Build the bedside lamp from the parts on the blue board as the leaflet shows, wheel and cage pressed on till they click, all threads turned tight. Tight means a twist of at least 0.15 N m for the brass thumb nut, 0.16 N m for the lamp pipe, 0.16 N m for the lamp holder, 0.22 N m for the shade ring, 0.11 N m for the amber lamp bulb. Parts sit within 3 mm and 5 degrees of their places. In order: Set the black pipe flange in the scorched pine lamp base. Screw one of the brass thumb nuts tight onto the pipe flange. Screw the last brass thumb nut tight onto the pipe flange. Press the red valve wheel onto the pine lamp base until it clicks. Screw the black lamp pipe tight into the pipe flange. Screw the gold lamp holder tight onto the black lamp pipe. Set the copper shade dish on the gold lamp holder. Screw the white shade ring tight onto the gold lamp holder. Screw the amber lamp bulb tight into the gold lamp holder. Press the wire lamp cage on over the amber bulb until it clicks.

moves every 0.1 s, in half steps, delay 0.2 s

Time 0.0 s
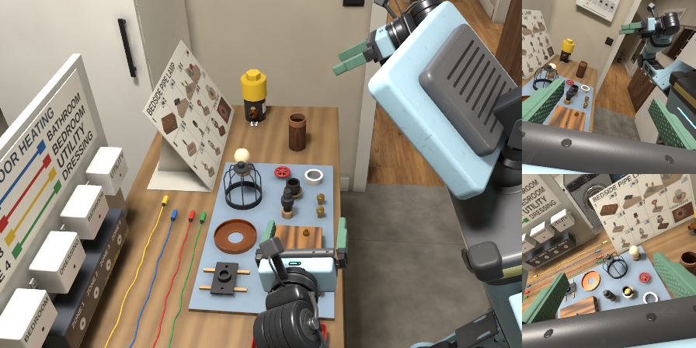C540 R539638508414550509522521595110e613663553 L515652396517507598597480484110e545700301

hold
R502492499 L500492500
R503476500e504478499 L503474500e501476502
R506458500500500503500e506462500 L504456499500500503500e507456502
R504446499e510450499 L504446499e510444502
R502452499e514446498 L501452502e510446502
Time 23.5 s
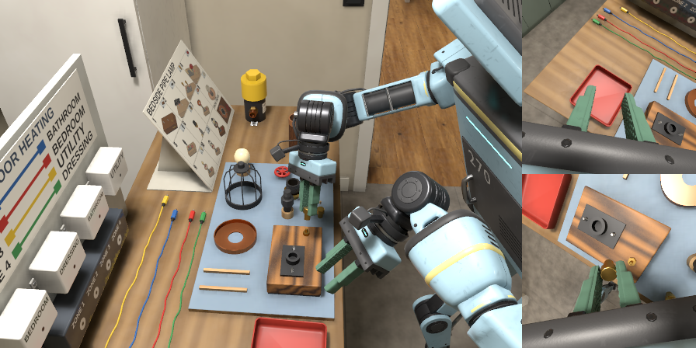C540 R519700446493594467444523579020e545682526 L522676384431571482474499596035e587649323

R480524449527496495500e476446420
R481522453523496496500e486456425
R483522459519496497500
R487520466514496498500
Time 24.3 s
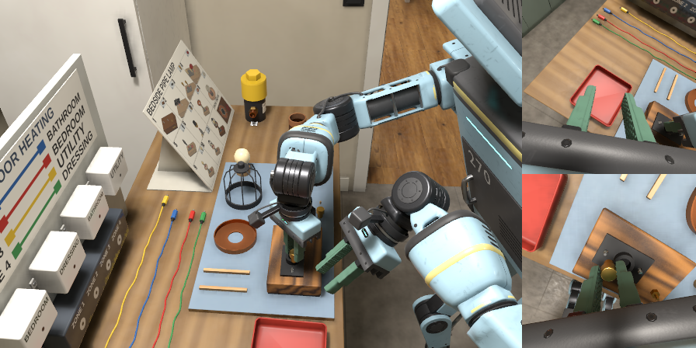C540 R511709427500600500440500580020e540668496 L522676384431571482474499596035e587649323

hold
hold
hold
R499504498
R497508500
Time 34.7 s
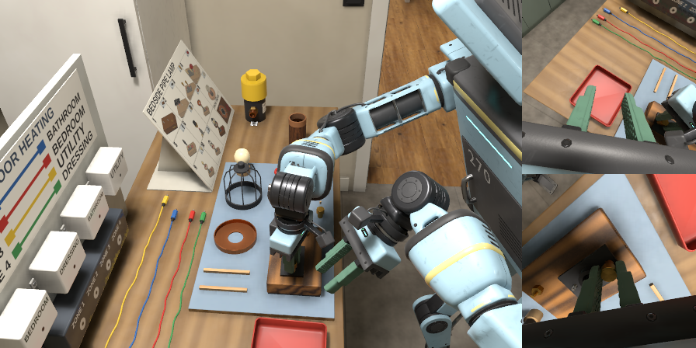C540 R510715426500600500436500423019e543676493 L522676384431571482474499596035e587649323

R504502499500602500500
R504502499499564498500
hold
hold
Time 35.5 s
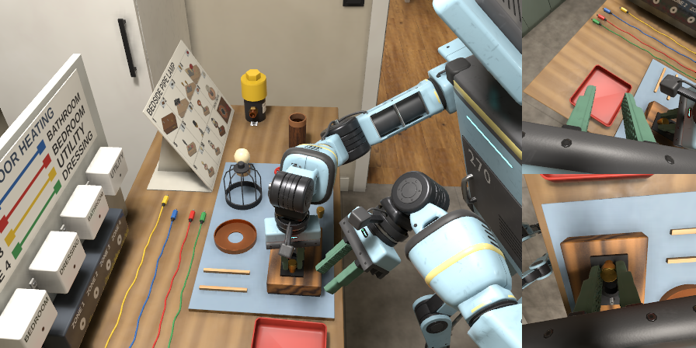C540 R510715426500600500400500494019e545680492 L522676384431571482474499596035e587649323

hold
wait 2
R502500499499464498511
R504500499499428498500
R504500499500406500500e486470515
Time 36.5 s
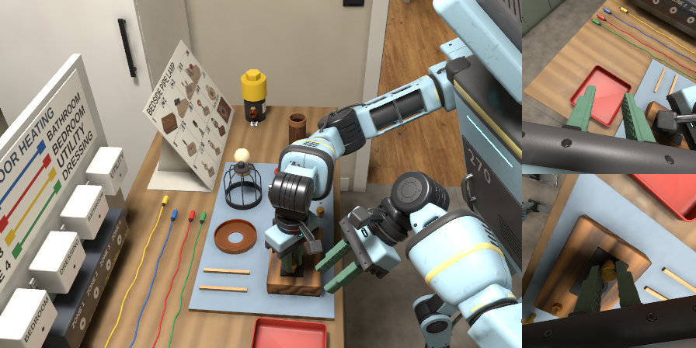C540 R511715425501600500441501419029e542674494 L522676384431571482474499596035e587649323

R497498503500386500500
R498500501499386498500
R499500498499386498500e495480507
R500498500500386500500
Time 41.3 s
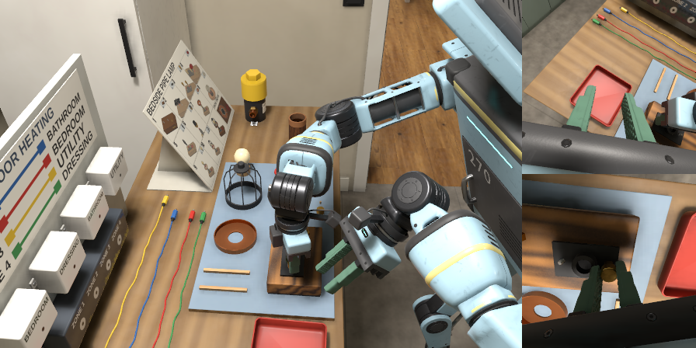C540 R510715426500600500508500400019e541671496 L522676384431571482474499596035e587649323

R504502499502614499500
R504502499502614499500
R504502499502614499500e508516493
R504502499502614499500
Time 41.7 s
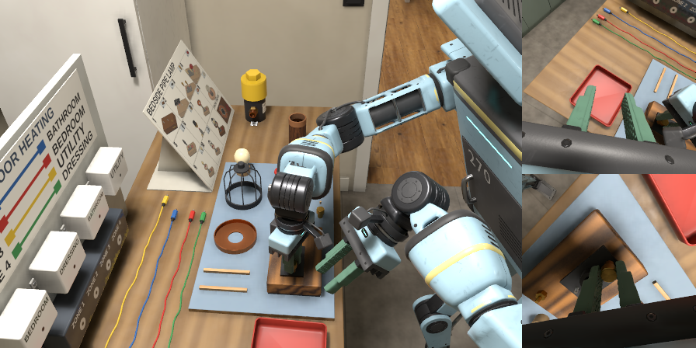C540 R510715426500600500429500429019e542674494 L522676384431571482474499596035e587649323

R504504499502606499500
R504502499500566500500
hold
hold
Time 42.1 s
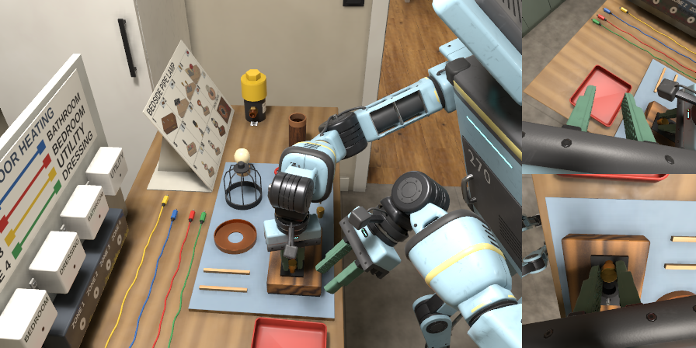C540 R510715426500600500400500493019e544677493 L522676384431571482474499596035e587649323

hold
R500500500500500500500
hold
hold
hold
R500500500500500500500
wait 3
R503500500500466500511
R503502500500428497500
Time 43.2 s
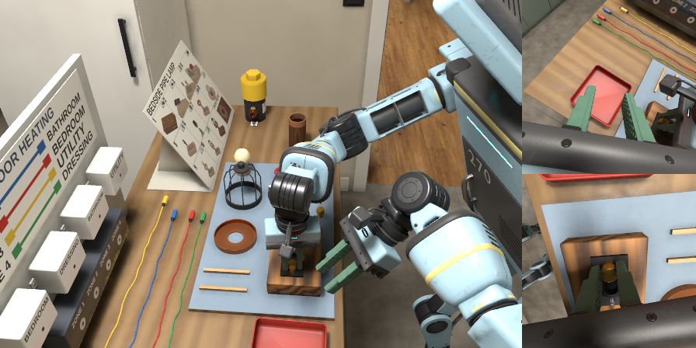C540 R510715426500600500400500494019e544678493 L522676384431571482474499596035e587649323

R503502500500404497500
R500500500500392500500
R500500500498388501500e491480511
R500500500500386500500
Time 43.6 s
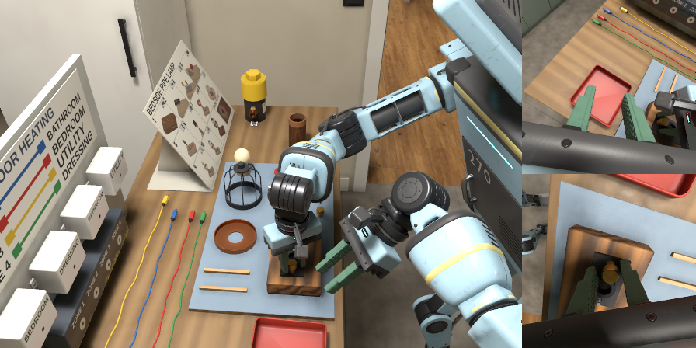C540 R511716426501600500413501451030e543676493 L522676384431571482474499596035e587649323

R500498500499386498500
R500500500499386498500
R498500501500384500500
R500500500500384500500e494480505
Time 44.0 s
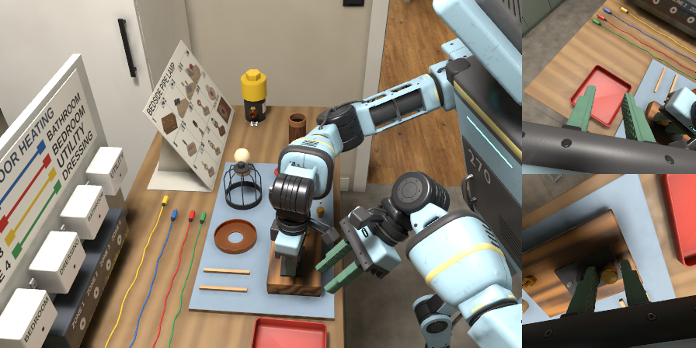C540 R511715426501600500491500400030e541672495 L522676384431571482474499596035e587649323

R500498500500386500500
R500500500500386500500
R500502500500386500500
R499498498500386500500
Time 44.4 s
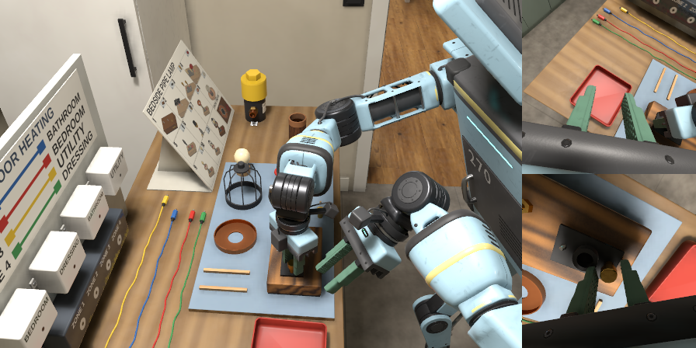C540 R511715426500600500563500422030e540669496 L522676384431571482474499596035e587649323

R500498500500386500500e495482504
R500500500499384498500
R500500500500384500500
R500502500500386500500
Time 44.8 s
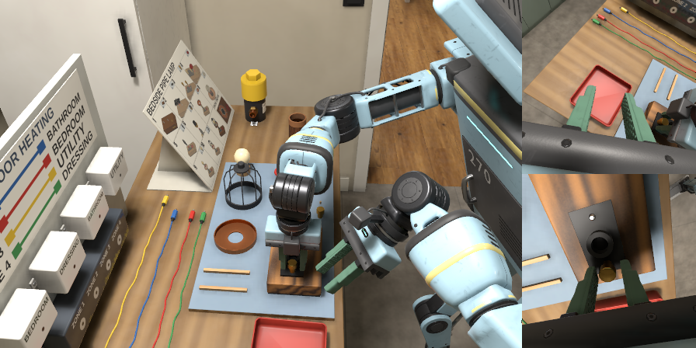C540 R511715426500600500600500508030e539665497 L522676384431571482474499596035e587649323

R500500500500386500500
R500500500500386500500e496486501
R500500500500386500500
R500500500500384500500
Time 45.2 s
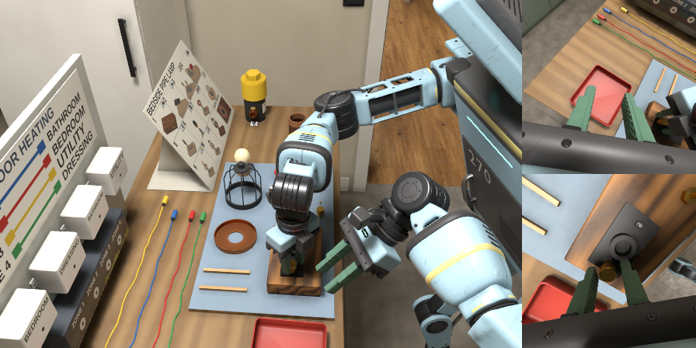C540 R511716426500600499566500575030e539664497 L522676384431571482474499596035e587649323

R500498500500384500500
R500500500500386500500
R500500500500386500500e499488498
R500500500500394500500
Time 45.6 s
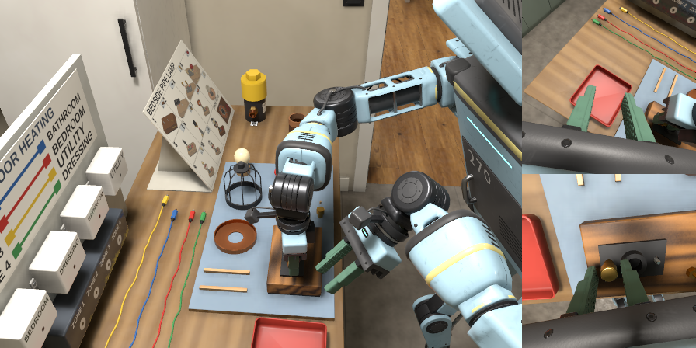C540 R511716426500600500485500599030e539662498 L522676384431571482474499596035e587649323

R499498498500434500500
R500502500499476498500
hold
hold
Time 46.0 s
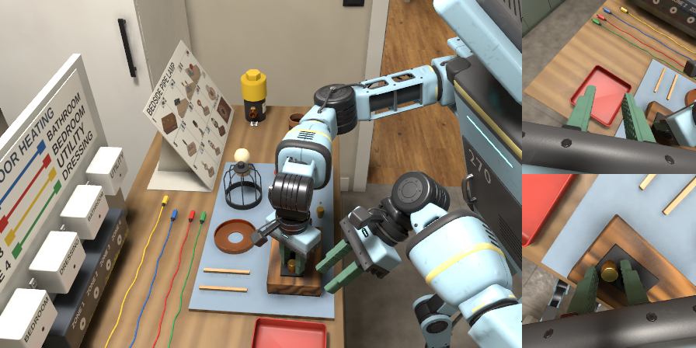C540 R511716426500600500423501564030e538661497 L522676384431571482474499596035e587649323

R502502499500534500479
R502502499500570500500
R500502500501594502500e500502500
R502500499502608499500
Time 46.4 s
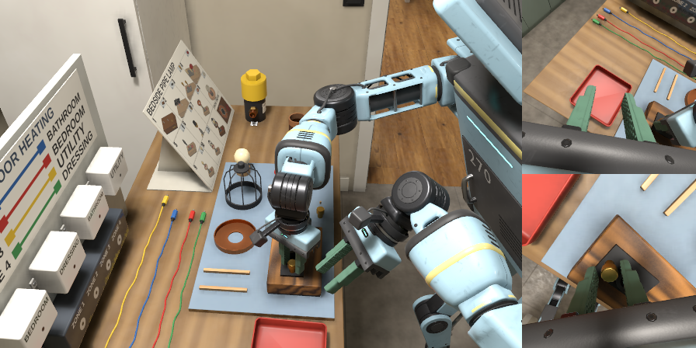C540 R511716426501600499430501571024e539661498 L522676384431571482474499596035e587649323

R502500499500614500500
R502500499500616500500
R502500499500616500500e502506499
R502500499500614500500
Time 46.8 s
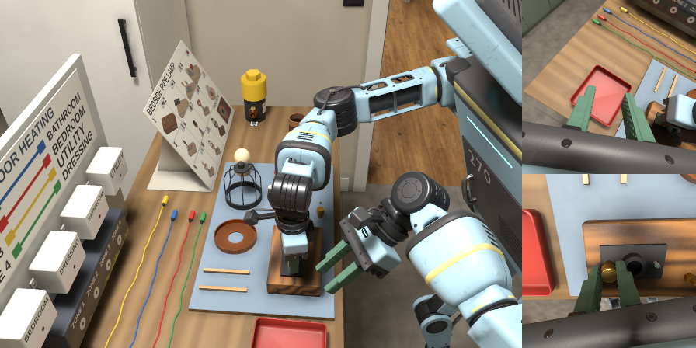C540 R511716426500600499511501599020e539663497 L522676384431571482474499596035e587649323

R502502499500614500500
R503502500500614500500
R503502500500614500500e500506497
R503502500500614500500
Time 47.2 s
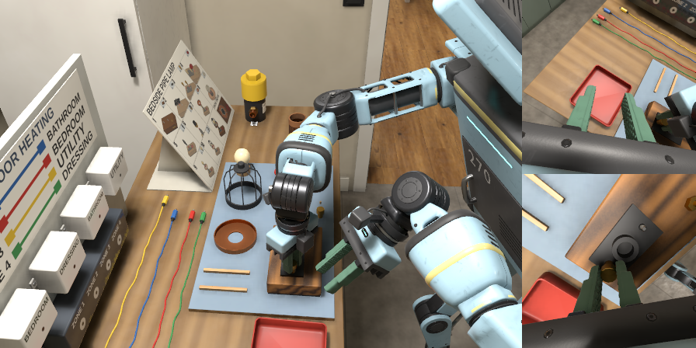C540 R511716426500600500576500564019e539664497 L522676384431571482474499596035e587649323

R503502500500616500500
R503502500500610500500
R503502500500582500500
R503502500502554499500
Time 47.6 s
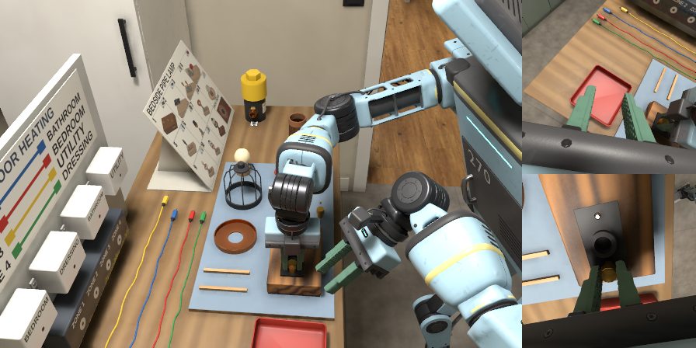C540 R510716426500600500599500483019e540667497 L522676384431571482474499596035e587649323

R503502500502540499500
R503502500500538500500e500498500
R503502500500538500500
R503502500500542500500
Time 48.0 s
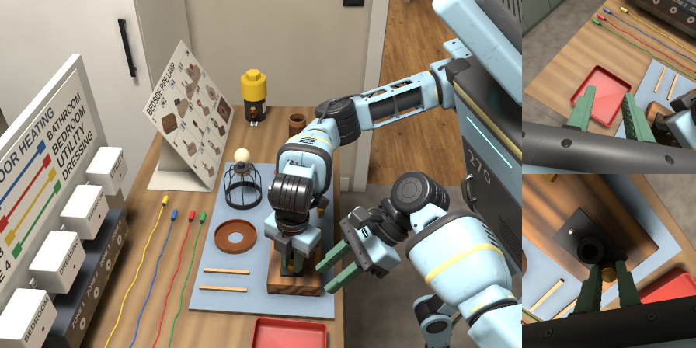C540 R510716426500600500577500436019e540668496 L522676384431571482474499596035e587649323

R503502500502570499500
R503502500502598499500
R503502500500612500500
R504502499501614502500e503514497
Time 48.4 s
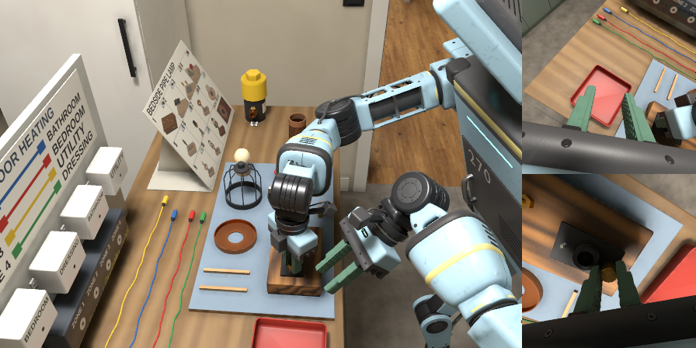C540 R510716426500600500549500413020e540669496 L522676384431571482474499596035e587649323

R504502499502614499500
R504502499502614499500
R504502499502614499500
R504502499502614499500e509516495
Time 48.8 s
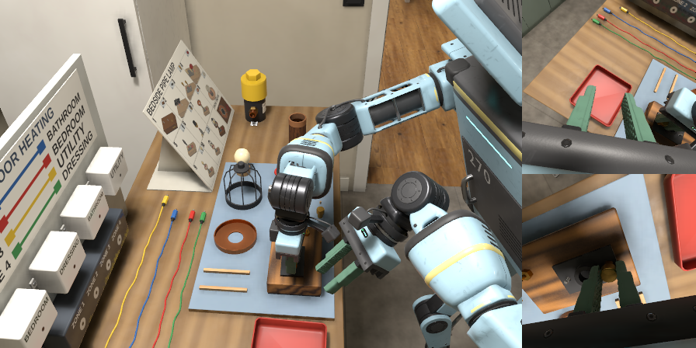C540 R510716426500600500467500406020e541672495 L522676384431571482474499596035e587649323

R504502499500616500500
R504502499500608500500
R504502499502566499500
R504502499500522500500
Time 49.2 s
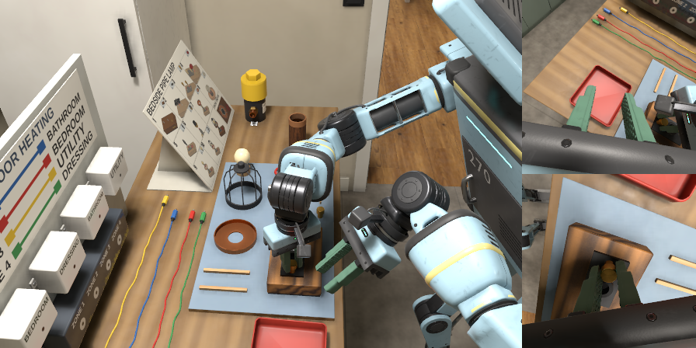C540 R510716426500600500406500465020e543676493 L522676384431571482474499596035e587649323

hold
hold
R500500500500500500500
hold
hold
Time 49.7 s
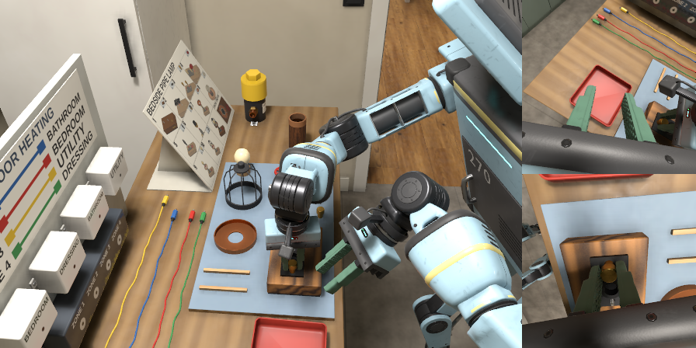C540 R510716426500600500400500495019e544678493 L522676384431571482474499596035e587649323

hold
R503500500499464498511
R504500499500428497500
R503500500500406500500
R500500500500392500500
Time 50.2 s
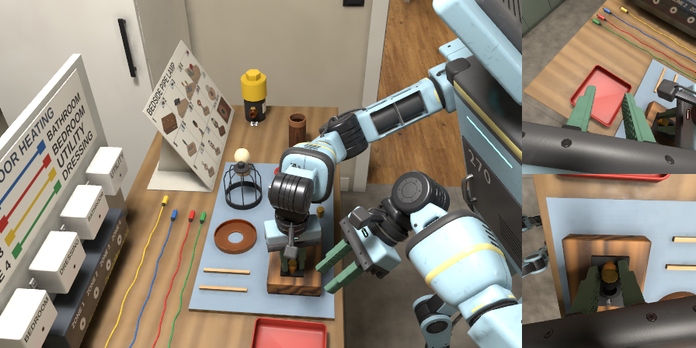C540 R511716426501600500405501468030e543677493 L522676384431571482474499596035e587649323

R498500501500386500500e491478508
R500500500499386498500
R500500500499386498500
R500500500500386500500
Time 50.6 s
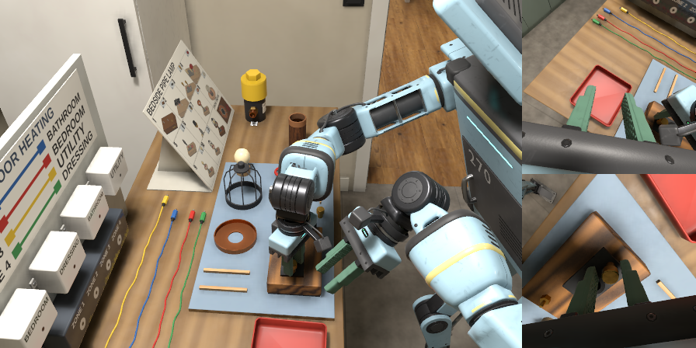C540 R511716426501600500460501408030e542673495 L522676384431571482474499596035e587649323

R498498501500386500500e492480507
R500500500500386500500
R500500500500386500500
R499500498499384498500
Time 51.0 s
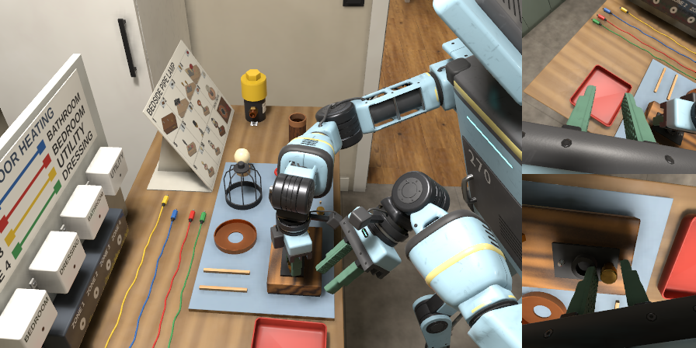C540 R511716426500600501544501410030e541670496 L522676384431571482474499596035e587649323

R500500500499384498500
R500500500500386500500e495482504
R500500500500386500500
R498500501500386500500
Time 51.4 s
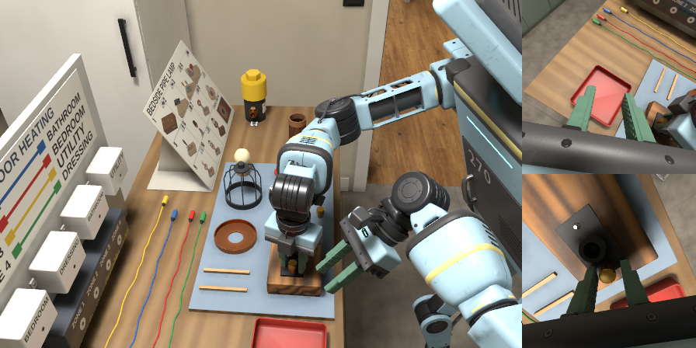C540 R511716426500600500594500466030e540668496 L522676384431571482474499596035e587649323

R500500500500386500500
R499498498500386500500
R500500500500386500500e497486503
R500500500500384500500
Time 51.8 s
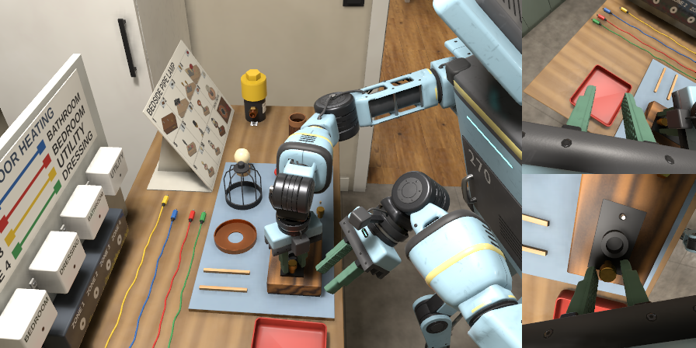C540 R511716426500600500587500550030e539665497 L522676384431571482474499596035e587649323

R500498500500384500500
R502500499499386498500
R502500499499386498500
R498500501500386500500e497488503
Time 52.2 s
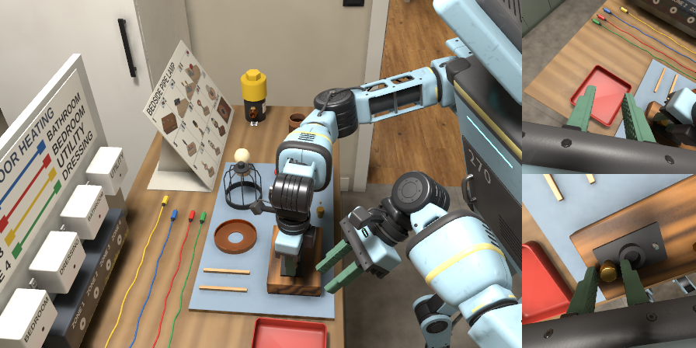C540 R511716425501600499507501600030e539663497 L522676384431571482474499596035e587649323

R500500500500386500500
R500500500500392500500
R500500500500432500500
hold
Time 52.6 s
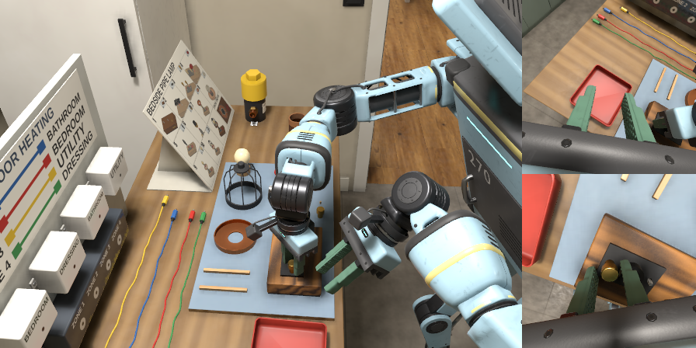C540 R511716426501600500437501578030e538661497 L522676384431571482474499596035e587649323

hold
hold
R500500500500534500479
R500502500500570500500e501500502
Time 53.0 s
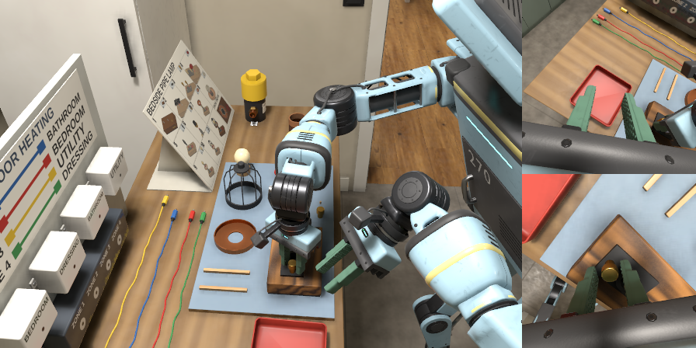C540 R511716426501600500423501564030e538661497 L522676384431571482474499596035e587649323

R500502500500594500500
R502502499500608500500
R502502499500614500500
R502502499500614500500e500506500
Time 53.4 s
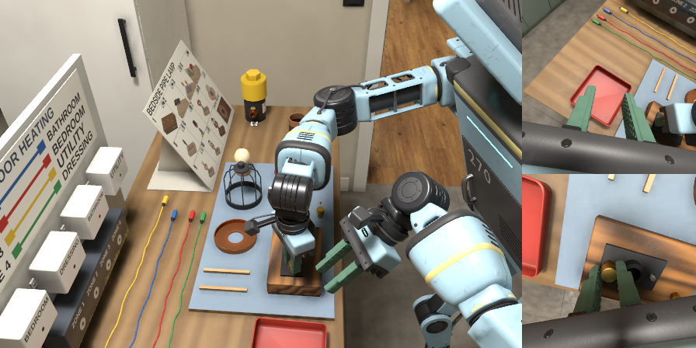C540 R511716426501600500468501595019e539661497 L522676384431571482474499596035e587649323

R502502499500614500500
R502502499500614500500
R502502499500614500500
R503502500500616500500
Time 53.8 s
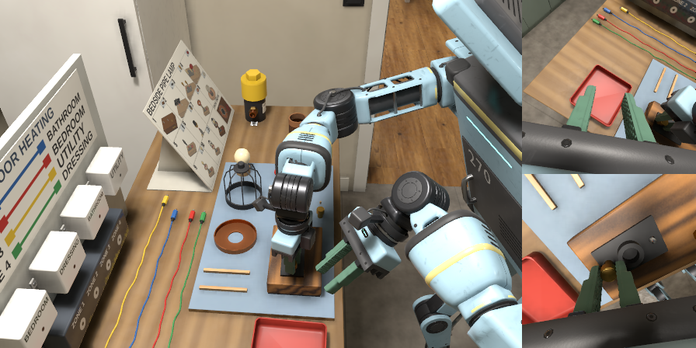C540 R511716426500600499561500579019e539664497 L522676384431571482474499596035e587649323

R503502500500616500500e502506499
R503502500502614499500
R503502500502614499500
R503502500502614499500
